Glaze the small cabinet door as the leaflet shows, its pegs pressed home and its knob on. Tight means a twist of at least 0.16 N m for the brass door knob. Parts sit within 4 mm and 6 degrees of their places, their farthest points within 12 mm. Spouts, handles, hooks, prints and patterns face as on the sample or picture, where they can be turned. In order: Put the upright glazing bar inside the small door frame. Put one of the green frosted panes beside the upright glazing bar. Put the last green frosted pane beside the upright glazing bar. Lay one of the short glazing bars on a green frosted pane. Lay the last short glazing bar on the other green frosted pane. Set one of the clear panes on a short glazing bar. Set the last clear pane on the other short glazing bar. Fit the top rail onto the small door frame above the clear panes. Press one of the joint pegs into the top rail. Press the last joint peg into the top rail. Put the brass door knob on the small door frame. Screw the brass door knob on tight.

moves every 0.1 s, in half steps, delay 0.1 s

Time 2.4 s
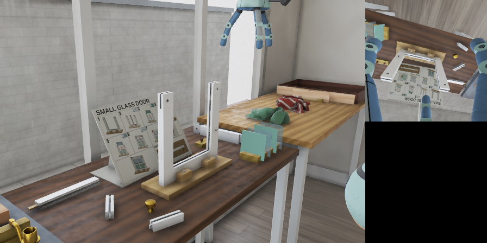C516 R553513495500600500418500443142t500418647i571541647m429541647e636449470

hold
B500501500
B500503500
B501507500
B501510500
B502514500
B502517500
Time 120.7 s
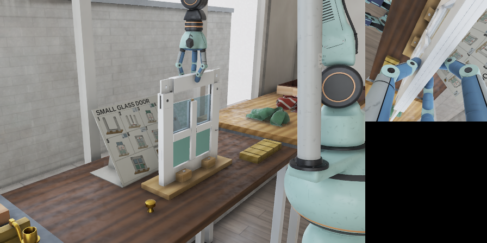C516 R512543526500600499423501564027t500483650i518516648m482515647e588452495

R494500500
R496502502
hold
R500504498
R500508498
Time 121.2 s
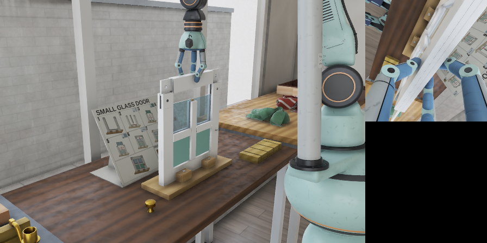C516 R512543526500600499423501564027t500483650i518516648m482516647e587452495

R500510498
hold
R500510500
hold
hold
R500502498
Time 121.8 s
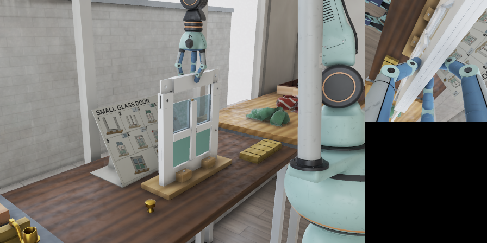C516 R512543526500600499423501564027t500483650i518516648m482516647e587452495

R500494498
R500488500
R500482500
hold
hold
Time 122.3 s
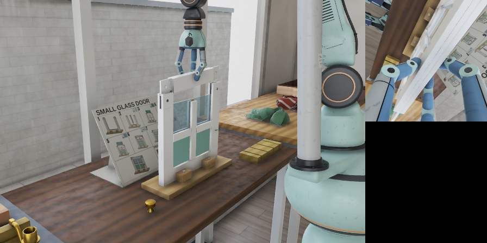C516 R512541526501600499423501564027t500483650i518516648m482516647e588452495

hold
R498492496
R492488490
R488488486
R486490484
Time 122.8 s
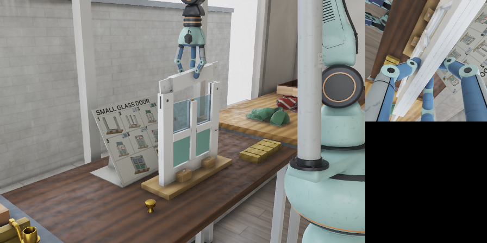C516 R511539525501600500423501564026t500483650i518515648m483515647e588452495

R486488482
R484490480
R482492478
R482494480
R486498484
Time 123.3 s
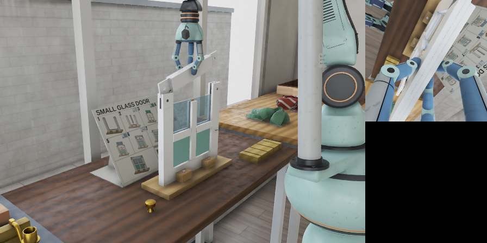C516 R509536522501600500423501564023t500483650i512515646m483515647e587452494

hold
R490504490
hold
R492506492
R496504498
R500504502
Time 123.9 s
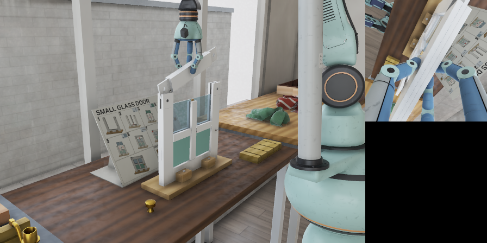C516 R508535521501600500423501563023t500483650i511515646m483515647e587452494

R502510504
R504516506
R504518506
R504518504
R504520504
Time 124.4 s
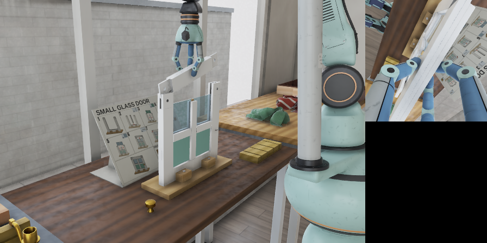C516 R509538523500600499423501564023t500483650i511515646m483515647e587452494

R502520504
R502518504
R502516502
R502510502
R500504500
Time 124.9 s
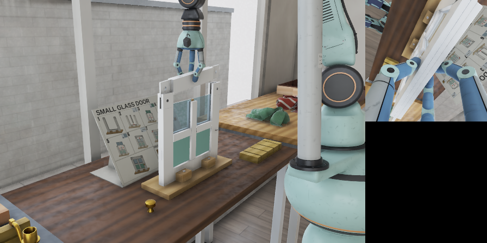C516 R510543524500600499423501564022t500482650i511515645m484515647e587452495

hold
hold
R498500500500500498500
R498500500498500496500
R496502502496500494500
R496502502498500494500
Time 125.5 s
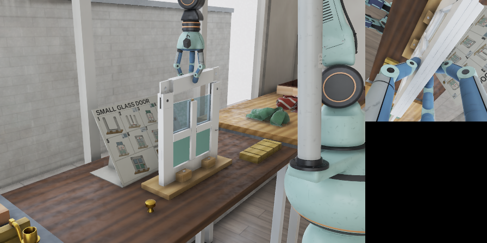C516 R510543524502600497423503564022t500482650i511515645m484515647e585453496

R498502500498500496500
hold
R500502500
R498504500
R498506500
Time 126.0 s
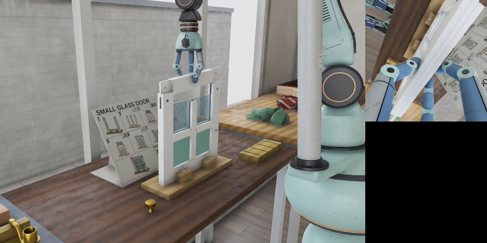C516 R510544524504600495423506563022t500482650i511515645m484515647e584453496

hold
R500506498
hold
hold
hold
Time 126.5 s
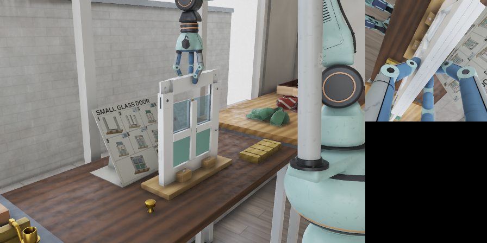C516 R510544524503600495423506563022t500482650i510515645m484515647e584453496

R500504498502502498500
hold
hold
R498502498500502500500
R500502498
hold
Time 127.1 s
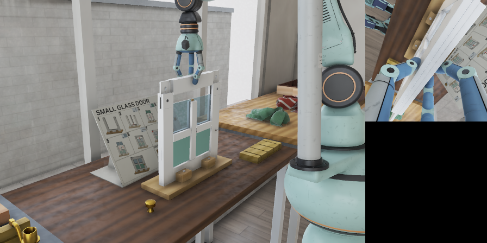C516 R510545524504600496424506564022t500482650i510515645m484515647e584453496

R500502496
R500504498
R498506498
R498506498
R498506498
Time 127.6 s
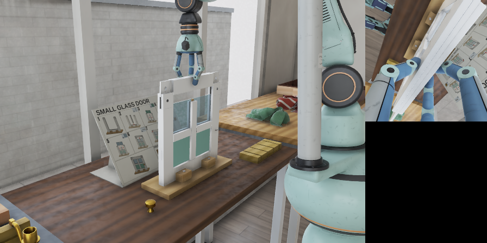C516 R510546524504600496424506564022t500482650i510515645m484515647e583453496

hold
hold
hold
R498502498t500505498i504498501m499498500
Rt500499500i499500500m501500500
Rt500498500i502501500m498501500
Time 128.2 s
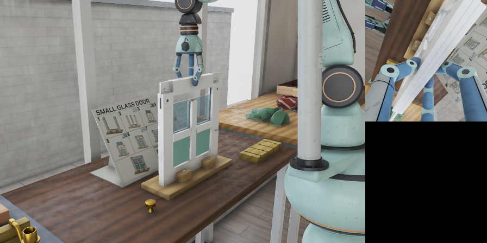C516 R510546524504600496424506564024t500481650i511515645m484516647e583453497

Rt500497500i504501500m496501500
R500500500t500488497i512503500m490503499
Rt500479495i524509500m479507498
Rt500485497i519505501m485504499
Rt500494499i510500501m494500500
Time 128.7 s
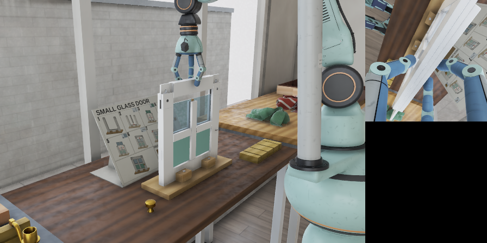C516 R510546524504600496424506565054t500464647i526521645m470520647e583453497

Rt500502500i501497501m502497500
Ri499497501
hold
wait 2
R500502502
R500506506502498502500
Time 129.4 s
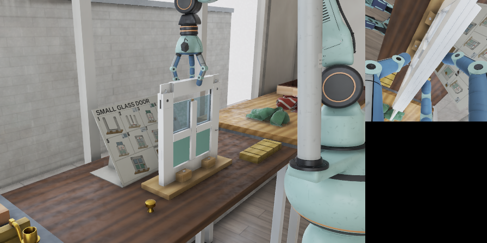C516 R510546524504600496424506565057t500464647i531518647m469518646e583453497

R502514512504498504500
R504522512506500506500
R504530510
R502544506502500502500
R500558502
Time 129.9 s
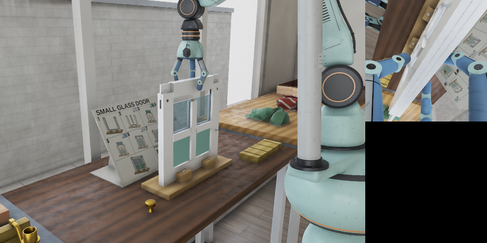C516 R511551527501600499423501564056t500464647i531518647m469518646e583453497

R500558500
R500548500
R500536500
R500528500
R500524500
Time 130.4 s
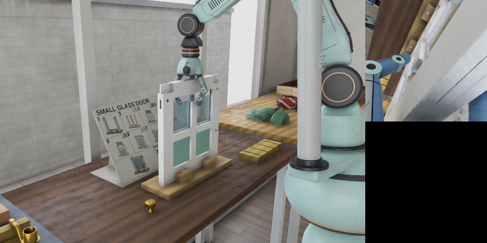C516 R511566527501600499423501564056t500464647i531518647m469518646e577456500

R500522500
R500524498
R500526498
R500528498502500500500
R500528498
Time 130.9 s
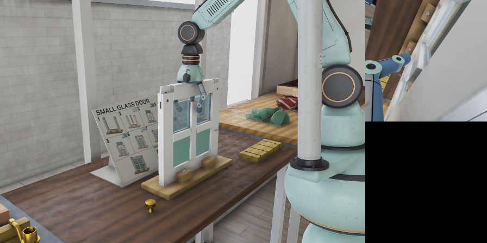C516 R510571527500600499423501564056t500464647i531518647m469518646e575458501

R500528498
R500528500
R502528500
R502534500
R502538498
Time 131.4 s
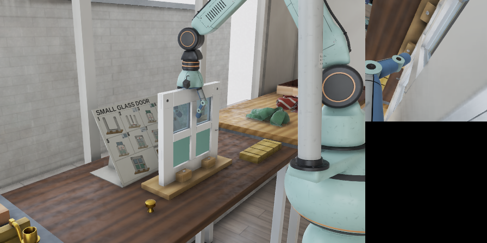C516 R510575527500600500423500564056t500464647i531518647m469518646e573458502

hold
hold
R500524500
R500512500
R500496500
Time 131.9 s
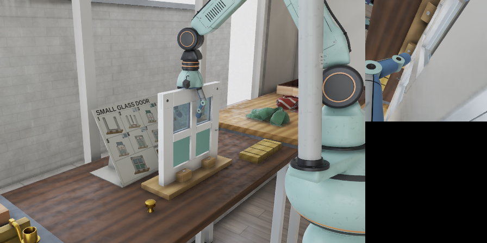C516 R510574527501600499423501564056t500464647i531518647m469518646e573459502

R502480500
R500452500
R500426500
R500410498
R500402500
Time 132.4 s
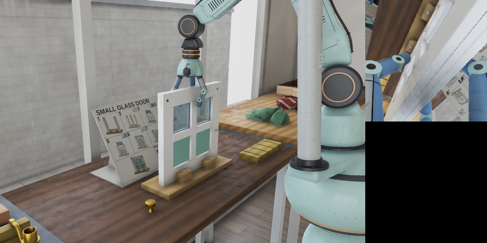C516 R511562527500600500423500564056t500464647i531518647m469518646e578456499

R498402508
R496410520
R488440552
R481476582
R479508598
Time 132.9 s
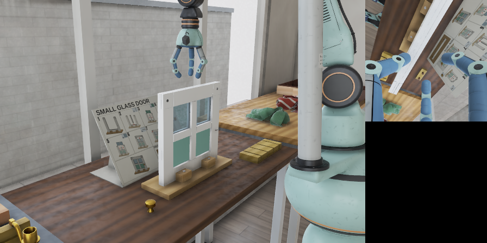C516 R509541535500600500423500564056t500464647i531518647m469518646e584453497

R481528596
R487542592
R491552588
R491558588
R493558586
